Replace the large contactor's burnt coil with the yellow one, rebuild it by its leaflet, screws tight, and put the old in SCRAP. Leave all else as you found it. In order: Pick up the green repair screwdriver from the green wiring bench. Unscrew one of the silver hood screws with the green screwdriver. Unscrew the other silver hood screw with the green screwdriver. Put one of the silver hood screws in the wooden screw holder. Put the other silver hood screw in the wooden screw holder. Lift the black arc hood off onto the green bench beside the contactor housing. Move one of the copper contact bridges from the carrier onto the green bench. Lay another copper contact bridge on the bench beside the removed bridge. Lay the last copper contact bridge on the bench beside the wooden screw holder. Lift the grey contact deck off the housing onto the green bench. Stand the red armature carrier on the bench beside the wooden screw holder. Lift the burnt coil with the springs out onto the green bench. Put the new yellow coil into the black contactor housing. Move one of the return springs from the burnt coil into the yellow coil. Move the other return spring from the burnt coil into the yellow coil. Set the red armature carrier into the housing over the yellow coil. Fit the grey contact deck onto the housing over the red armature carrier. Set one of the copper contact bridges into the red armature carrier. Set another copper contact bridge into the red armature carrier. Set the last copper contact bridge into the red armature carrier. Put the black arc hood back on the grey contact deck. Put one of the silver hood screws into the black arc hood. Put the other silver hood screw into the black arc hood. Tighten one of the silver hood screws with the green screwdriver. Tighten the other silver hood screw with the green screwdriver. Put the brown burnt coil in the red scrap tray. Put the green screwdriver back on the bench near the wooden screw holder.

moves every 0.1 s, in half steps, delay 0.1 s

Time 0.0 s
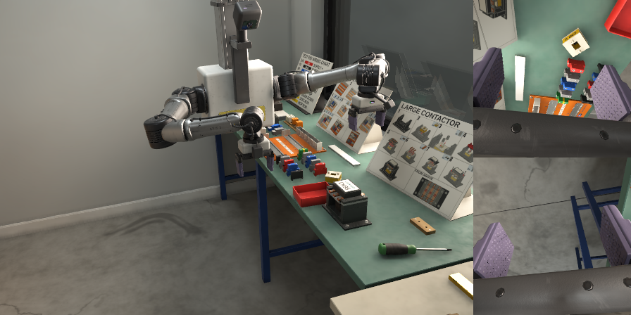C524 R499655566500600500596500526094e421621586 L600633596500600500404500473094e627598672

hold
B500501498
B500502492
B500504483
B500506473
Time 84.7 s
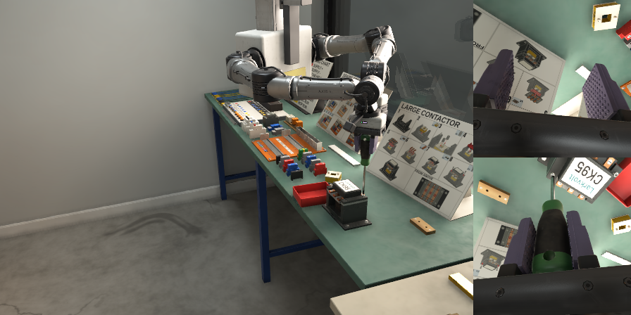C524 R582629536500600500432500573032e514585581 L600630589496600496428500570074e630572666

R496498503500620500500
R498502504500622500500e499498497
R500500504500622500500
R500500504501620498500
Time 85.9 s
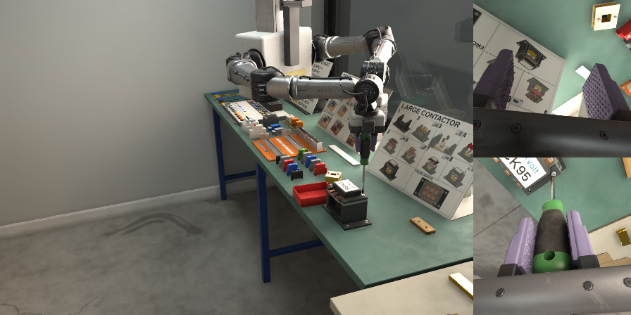C524 R582629538500600500593500464032e513585581 L600630589496600496428500570074e630572666

R504500497500620500500
R502502496500622500500e506498501
R503500499500614500500
R501506498500570500500
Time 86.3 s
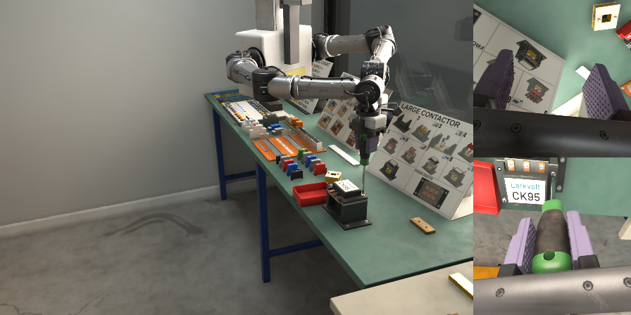C524 R583629537500600500525500403032e514585582 L600630589496600496428500570074e630572666

R500516500500518500500
R497512501500454500500
R496508503500406500500
R496506503500382500500e494498499 Le498500499
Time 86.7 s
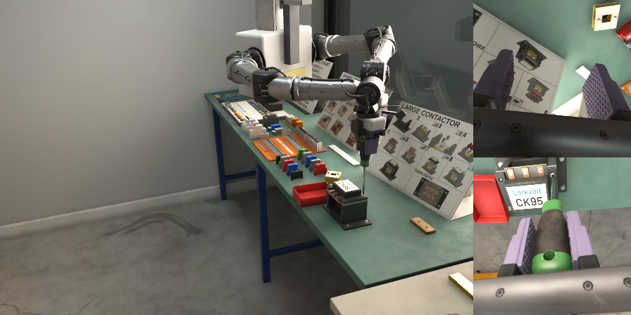C524 R583630537500600500553500415032e514586581 L600630589496600496428500570074e630572666

R496506503500378500500
R496506503499378502500
R495506502499378502500
R496506500500376500500e499500497
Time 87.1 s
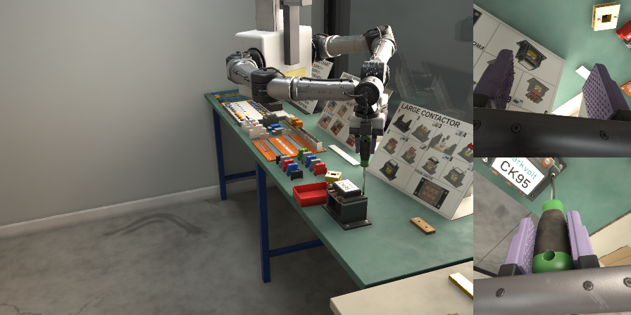C524 R582630538500600500600500499032e513586581 L600630589496600496428500570074e630572666

R495506497500378500500
R496506498499378502500
R496506498499378502500
R496506498499376502500e502500501
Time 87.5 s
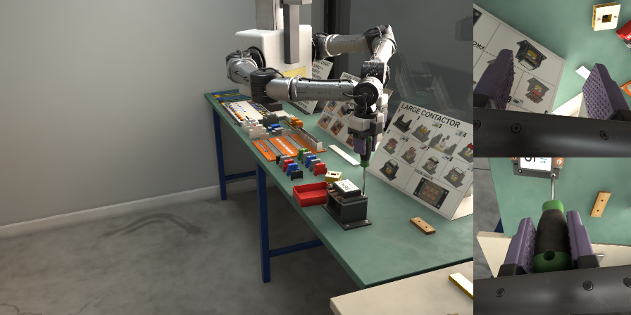C524 R581630537500600500571500570032e512586581 L600630589496600496428500570074e630571666

R497506496500378500500
R499506497499378502500
R501506498497378501500e504500500
R501506498499378502500
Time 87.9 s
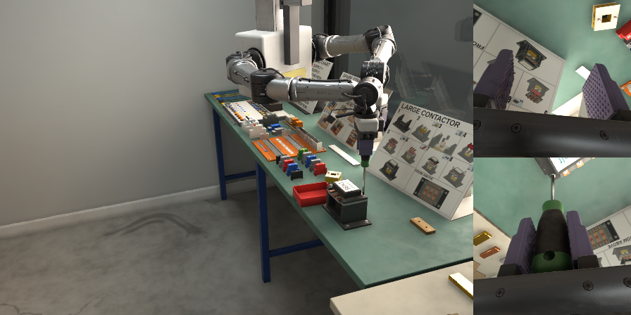C524 R581630536500600500489500599032e513586581 L600630589496600496428500570074e630571666

R501506498499376502500
R501506498499376502500
R501506498500378500500e504498502 Le498500499
R503506499500378500500
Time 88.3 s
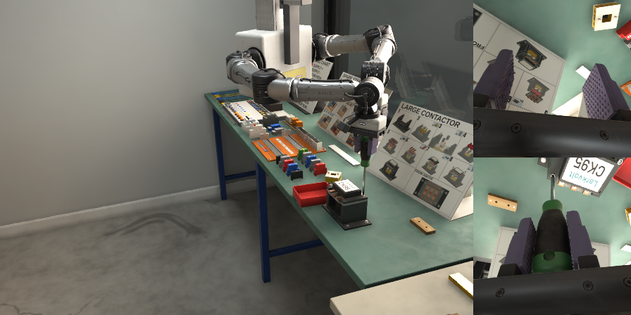C524 R582630536500600500415500553032e514586581 L600630589496600496428500570074e630571666

R502506501499378502500
R504506502497378501500
R502506501500386500500e500498500 Le500500500
R500506500500428500500
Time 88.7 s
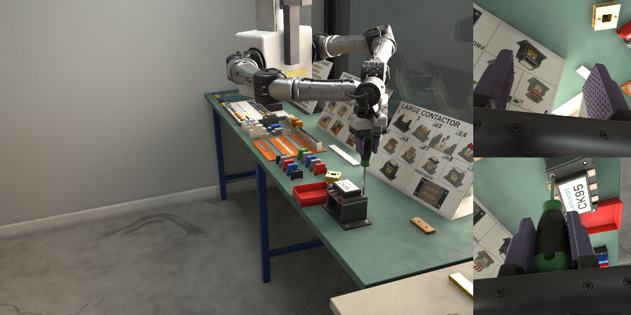C524 R583630536500600500405500469032e515586582 L600630589496600496428500570074e630571666

R499506502500472500500
hold
hold
R499496502
R499490502500508500500
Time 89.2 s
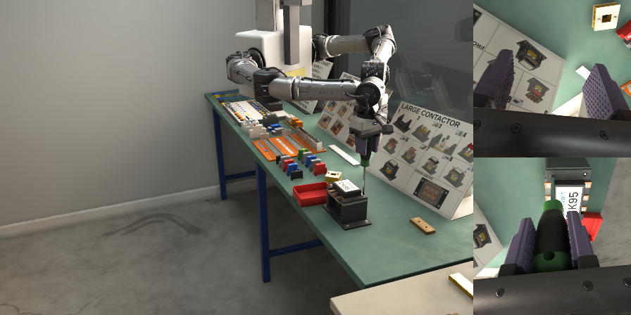C524 R583630536500600500409500458032e515586582 L600630589496600496428500570074e630571666

R498488499500548500500
R497494496500594500500
R496498498500616500500
R497500501500620500500e496492500
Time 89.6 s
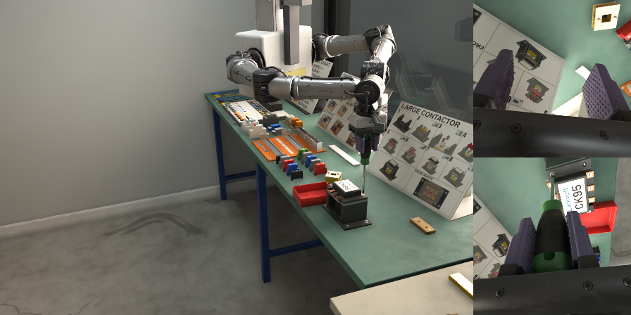C524 R582629536500600500400500504032e514586582 L600630589496600496428500570074e630571666

R497500501500620500500
R496498500500620500500
R496498503500620500500
R498500504500622500500
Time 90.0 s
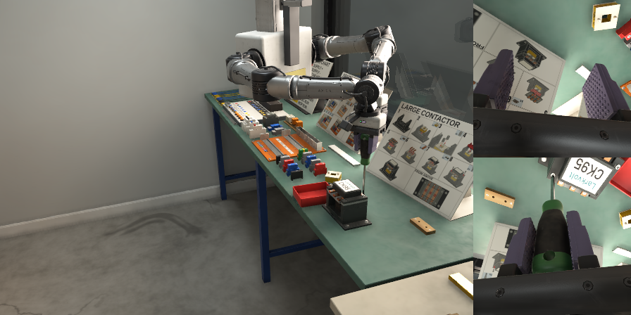C524 R581628536500600500440500580032e513585581 L600630589496600496428500570074e630572666

R499500502500622500500e498498499
R499500502500620500500
R501500503501620498500e496494500
R500502504501620498500
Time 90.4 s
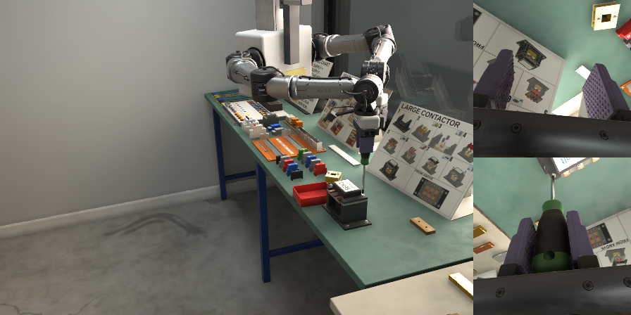C524 R581629537500600500536500593032e512585581 L600630589496600496428500570074e630571666

R500498504500620500500
R503498504500620500500
R504500502500622500500e504496500
R504500502501622498500
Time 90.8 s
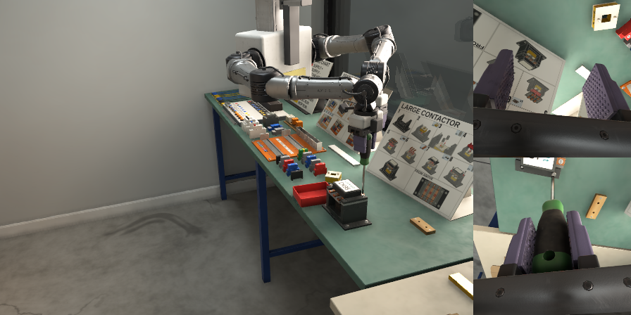C524 R581629537500600499591500540032e512585581 L600630589496600496428500570074e630571666

R504498502501620498500
R503500499500620500500e501498503
R503500499500620500500
R503498499500620500500
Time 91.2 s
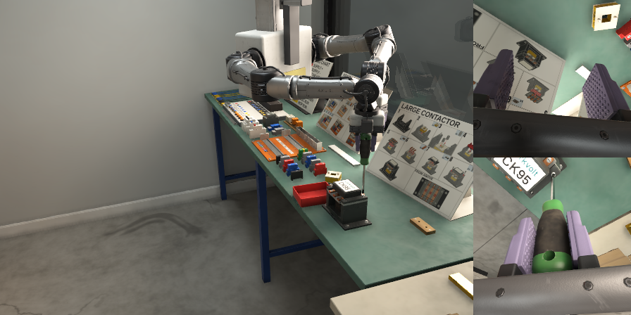C524 R582629538500600500583500444032e513585581 L600630589496600496428500570074e630572666

R504498497500622500500e505494503
R504502497500614500500
R503508499500572500500
R500516500500518500500
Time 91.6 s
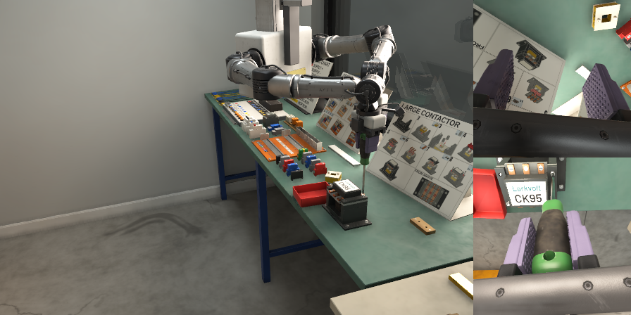C524 R583629537500600500525500403032e514585582 L600630589496600496428500570074e630572666

R497512501500454500500
R496508503500404500500
R496506503500382500500e491500500
R496506503500378500500
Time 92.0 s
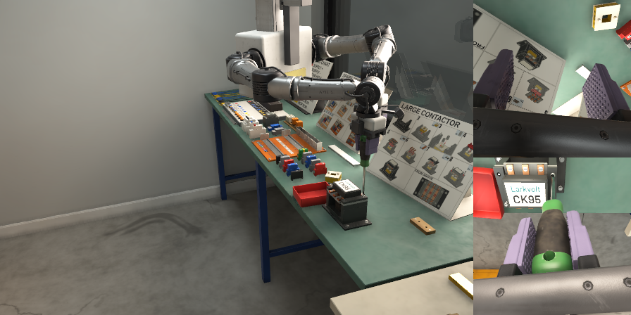C524 R583630538500600500571500429032e513585581 L600630589496600496428500570074e630572666

R496506500500378500500
R496506500500378500500
R496506500499378502500e498500499
R496506500499378502500
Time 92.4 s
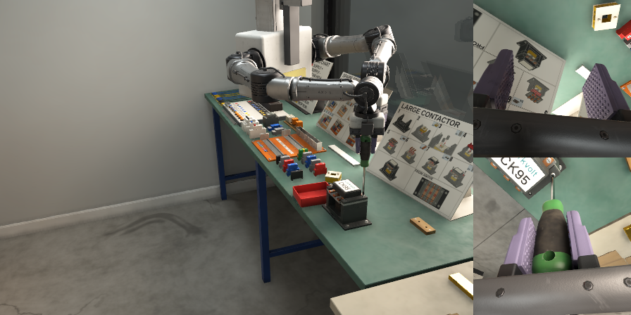C524 R582630538501600500600499499032e512586581 L600630589496600496428500570074e630572666

R496506498499378502500
R496506498499376502500e500502500
R497506496499376502500
R497506496500378500500
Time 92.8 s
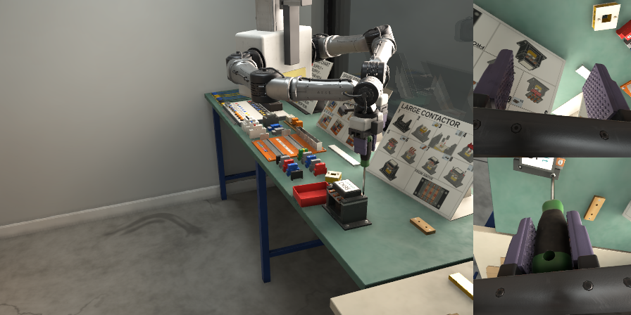C524 R581630537500600500553500585032e512586581 L600630589496600496428500570074e630571666

R499506497499378502500e502500501 Le500502500
R499506497499378502500
R501506498499378502500
R501506498499378502500
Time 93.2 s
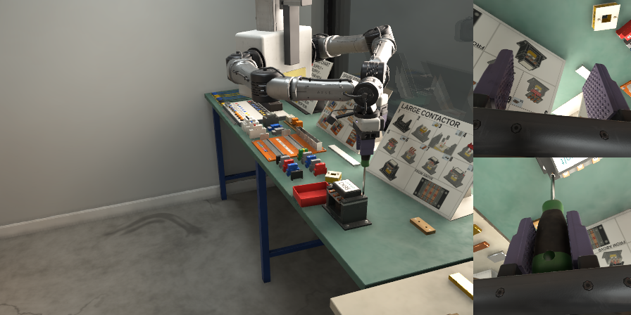C524 R581630536500600500478500598032e513586581 L600630589496600496428500570074e630572666

R501506498500376500500e504498502
R501506498500376500500
R503506499500378500500
R504504502499378502500
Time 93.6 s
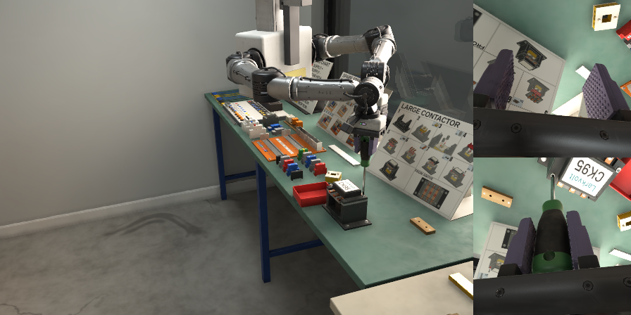C524 R582630536500600500410500543032e514586582 L600630589496600496428500570074e630572666

R504504502497378501500e502498501 Le500498500
R501504503500386500500
R500504500500428500500
R500504500500472500500
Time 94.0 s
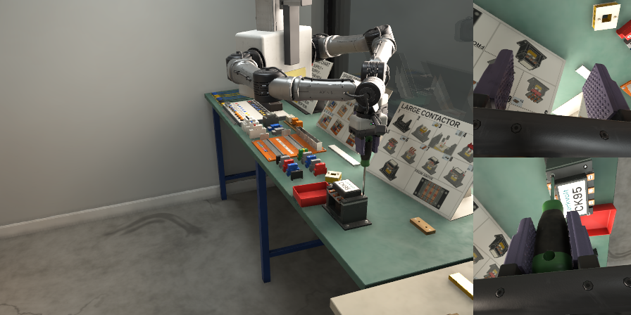C524 R583630536500600500407500463032e515586582 L600630589496600496428500570074e630571666

hold
hold
R499496502
R499488502500508500500
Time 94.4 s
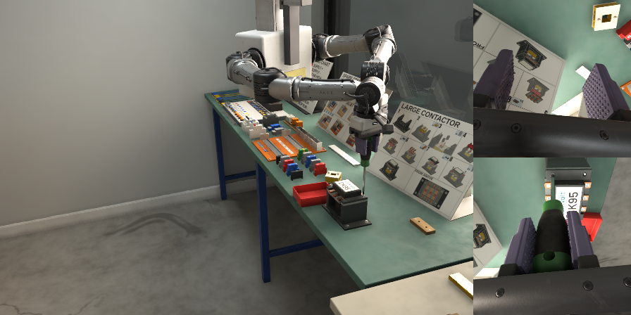C524 R583630536500600500409500458032e515586582 L600630589496600496428500570074e630571666

R498488499500550500500
R497494496500594500500e497494501
R498500499500616500500
R497498501500620500500
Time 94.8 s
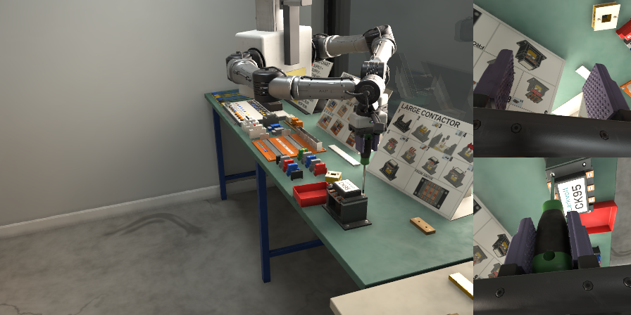C524 R582629536500600500401500515032e514585582 L600630589496600496428500570074e630572666

R497498501500620500500e499496497
R496500500500620500500
R497500501500622500500
R496502503500622500500e493500501
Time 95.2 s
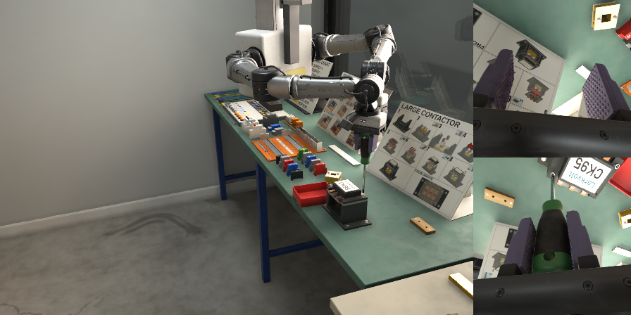C524 R582628536500600500440500580032e513585581 L600630589496600496428500569074e630571666

R498498504500620500500
R498498504500620500500
R501496503501620498500e499496497
R501500503501620498500
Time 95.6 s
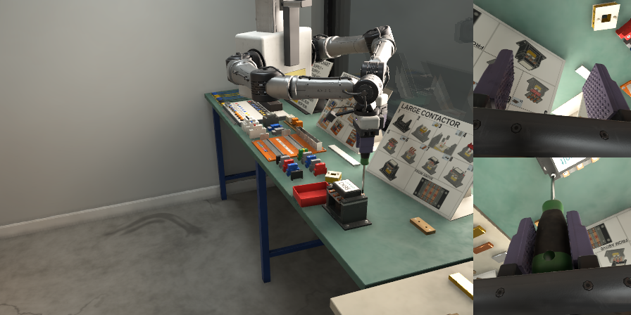C524 R581628537500600500525500597032e512585581 L600630589496600496428500570074e630571666

R501502503500622500500
R501504503500622500500e503500499
R503498504500620500500
R504496502500620500500
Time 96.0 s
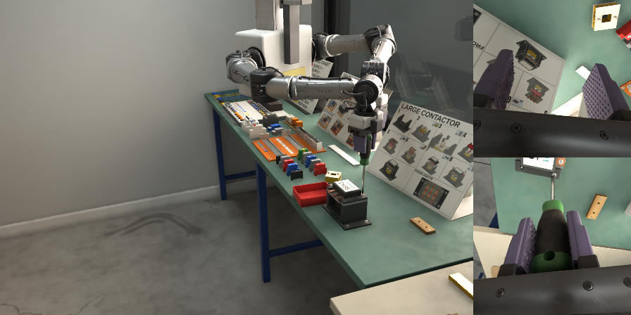C524 R581629537500600500592500540032e512585581 L600630589496600496428500570074e630571666

R504500502500620500500e504498500
R504502500500620500500
R504500500500622500500e503492504
R503500499500622500500
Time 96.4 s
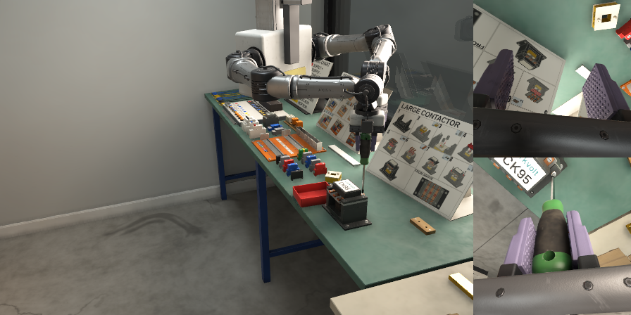C524 R582629538500600500589500454032e514584581 L600630589496600496428500570074e630571666

R502498496498620499500
R502498496498612499500
R501508498500572500500
R500516500501518498500
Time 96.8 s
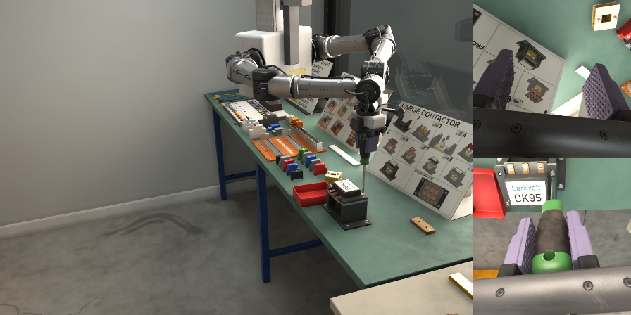C524 R583629537500600500525500403032e514585582 L600630589496600496428500570074e630572666

R499512502500454500500e496502500
R496506503500406500500e496496498 L500500500
R496506503500382500500
R496506503499378502500
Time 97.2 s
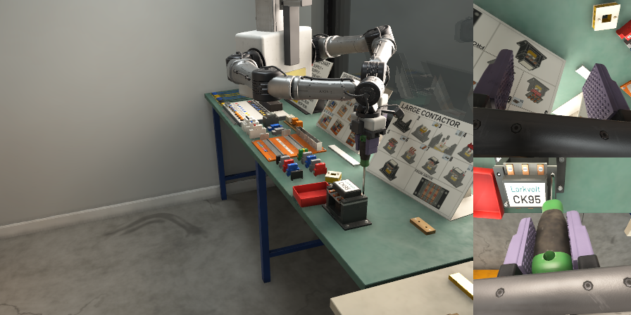C524 R583630537501600500562499421032e513585581 L600630588496600496428500570074e630572666

R496506503499378502500
R496506500499378502500e499502497
R496504500500378500500
R496504498500376500500
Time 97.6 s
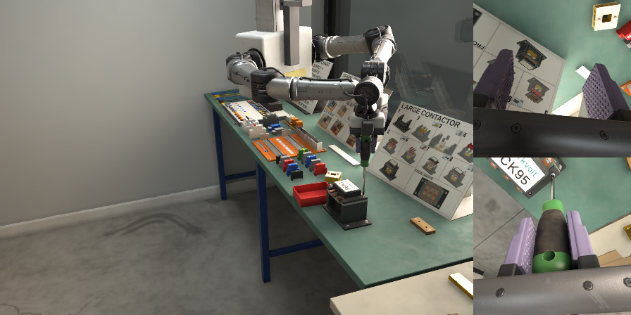C524 R582630538500600500600500500032e512586581 L600629589496600496428500570074e630571666

R496504498499378502500e500502500
R496504498499378502500
R497504496499378502500
R497504496499378502500e502498501
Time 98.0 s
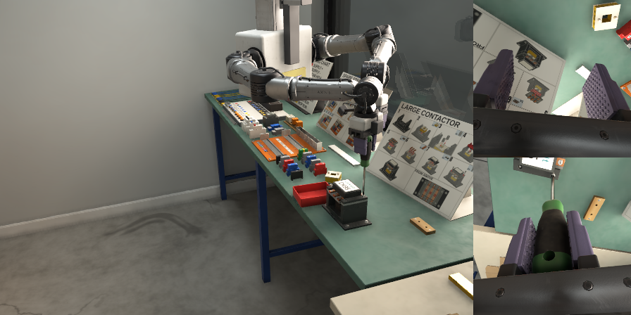C524 R581630537500600500553500585032e512586581 L600630589496600496428500570074e630571666

R499504497499380502500
R499504497499380502500
R501504498499378502500
R502504496500378500500e505496503
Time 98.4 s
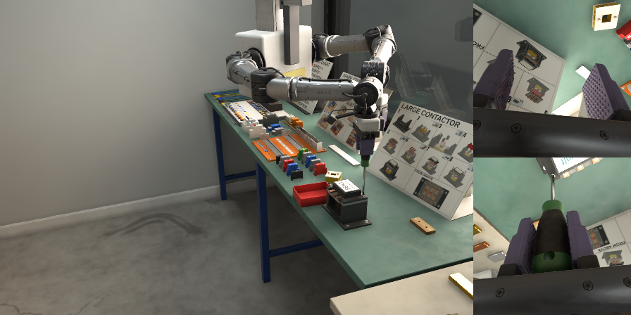C524 R581630536500600500467500594032e513586581 L600630589496600496428500570074e630571666

R501504498500378500500
R503504499499378502500
R504504500497378501500
R503504499500378500500e507500499
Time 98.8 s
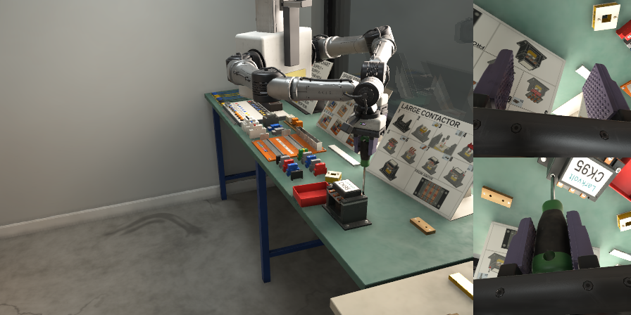C524 R582630536500600500410500543032e514586582 L600630589496600496428500570074e630572666

R502504501500378500500
R504504502500386500500
R501504503500430500500
hold
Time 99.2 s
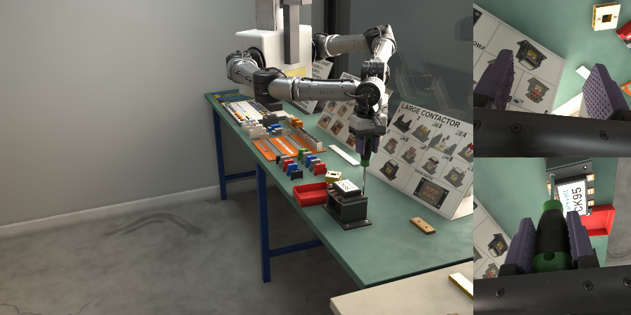C524 R583630536500600500408500462032e515586582 L600630589496600496428500570074e630571666

R499504502500496500500
hold
hold
R500490500
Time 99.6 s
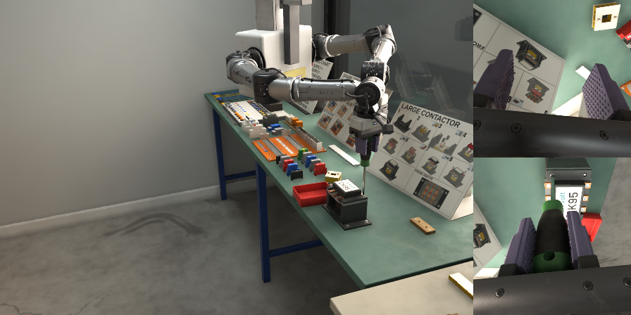C524 R583630536500600500410500457032e515587582 L600630589496600496428500570074e630571666

R499474502
R495460509500498500500
R489456517500494500500e475472496
R477462540500486500500
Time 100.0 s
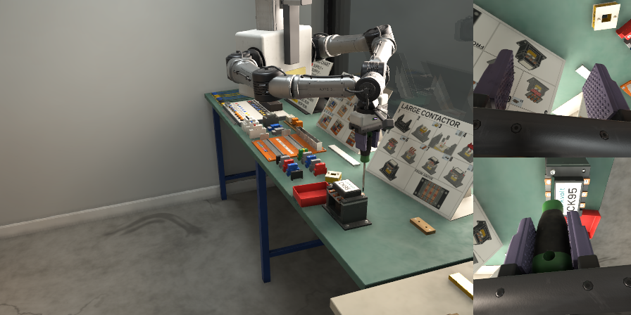C524 R582624537500600500410500456032e512583581 L600630589496600496428500570074e630571666

R464468565500478500500
R453474582500472500500
R450480589502470501500
R449486591502468501500e420492497
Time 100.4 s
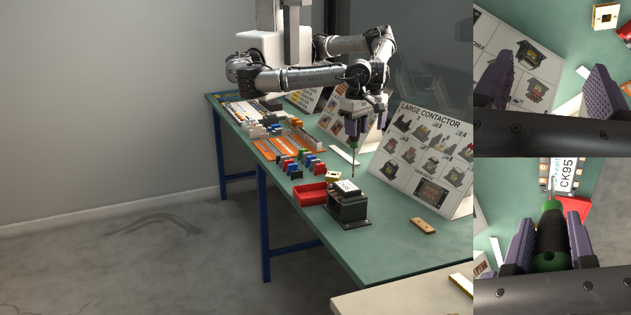C524 R574618552500600499419500441032e495581579 L600630589496600496428500570074e630571666

R448490592502468501500
R448494592502468501500
R448496592502466501500
R448496592502466501500
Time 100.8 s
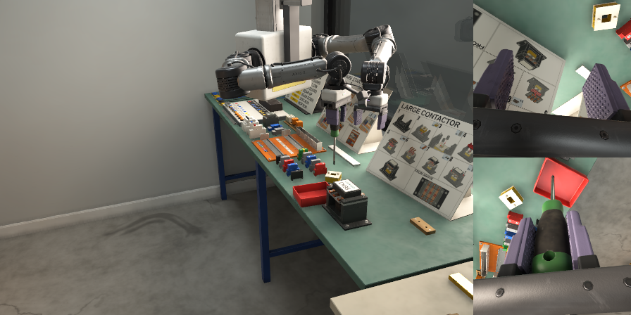C524 R564616572500600499435500424032e481580580 L600630589496600496428500570074e630571666

R448496592502468501500e452496506
R451498585502470501500e456496507
R460498574502474501500e468496506
R469500556502480501500
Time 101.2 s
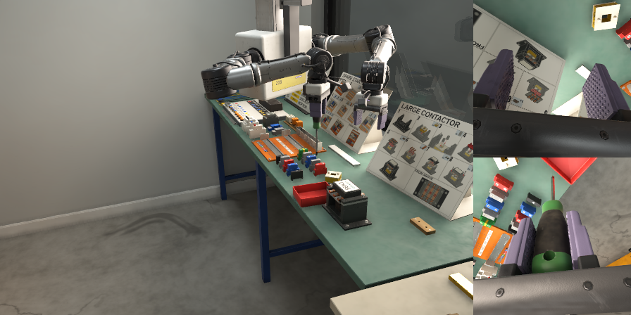C524 R553616591500600500455500411032e472580581 L600630589496600496428500570074e630572666

R481500537500488500500
R491500518500494500500
R497500505
hold
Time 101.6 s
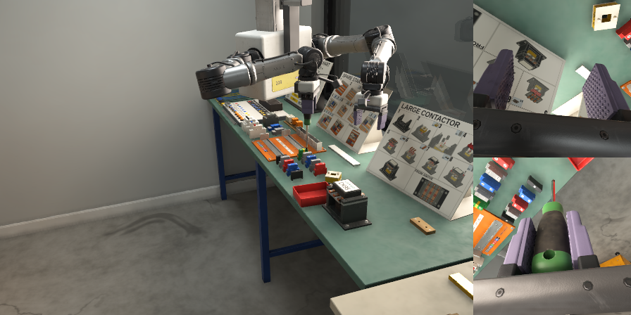C524 R550616598500600500462500407032e470580582 L600630589496600496428500570074e630571666

hold
B500500498
B500500494
B500500487
B500500480
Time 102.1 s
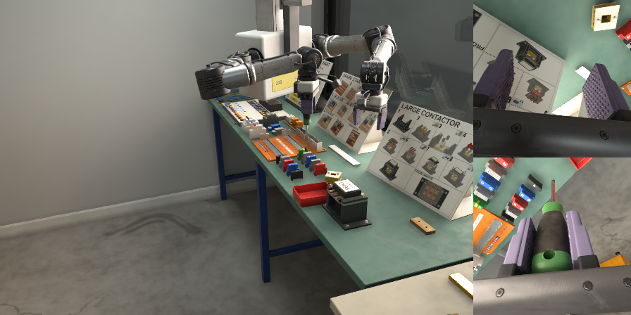C524 R548616597500600500461500408032e468580583 L598630588496600496429500570074e629571664

B500501473
B500501467
B500500461
B500500455
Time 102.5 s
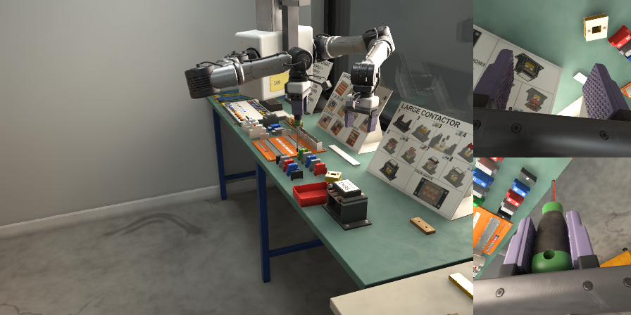C524 R538616597500600500453500412032e455580590 L587630583496600496435500576074e624571655

B500500449
L499500502 B500501443
B500501438
B500501434
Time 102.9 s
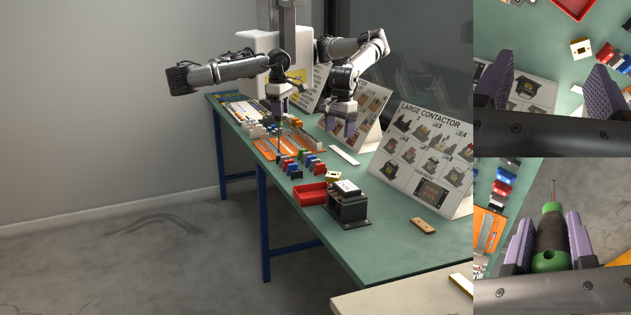C524 R519616597500600500440500420032e435580604 L565630576495600497448500586074e612571641

B500501430
B500501426
B500501422
B500501420
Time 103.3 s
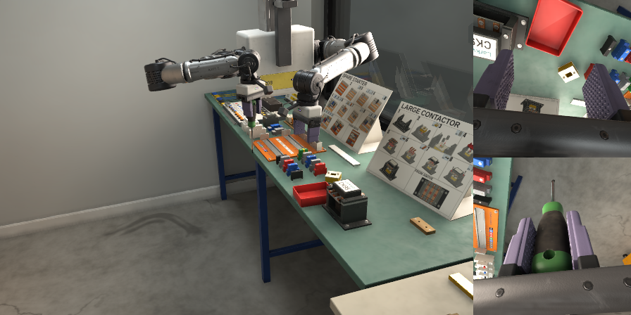C524 R494616603500600500424500435032e413580629 L534630572495600498468500595074e594571625

B500501418
B500501417
B500501415
B500501415
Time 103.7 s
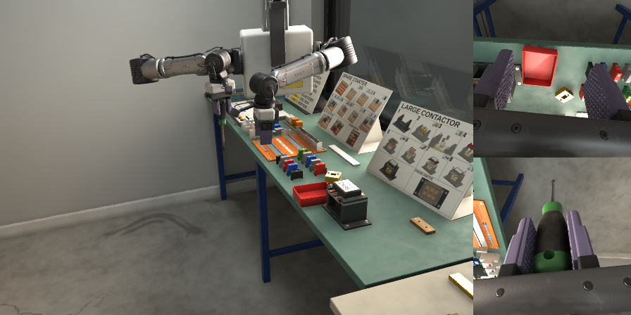C524 R464616618500600500409500459032e395580661 L494630577495600500495500600074e570571613

B500501415
B499501416
B499501417
R501500503 B500501419
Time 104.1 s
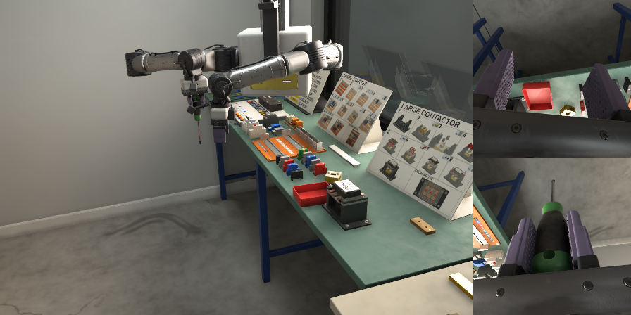C524 R441616639500600500401500483032e386580698 L461630592495600501521500598074e542571607

B500501421
B499500424
B499500427
B500501431
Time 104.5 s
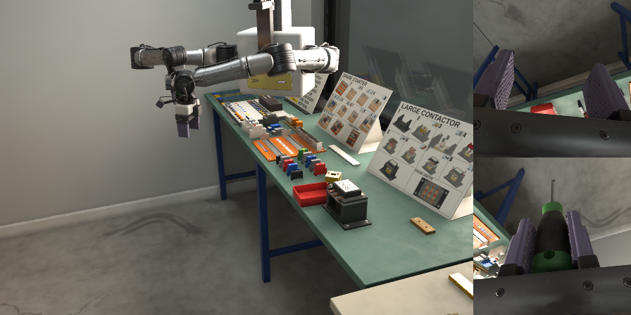C524 R428616659500600500400500504032e385580732 L437630609495600502540500592074e517571608

B500501435
B499500440
B499500446
B500501451
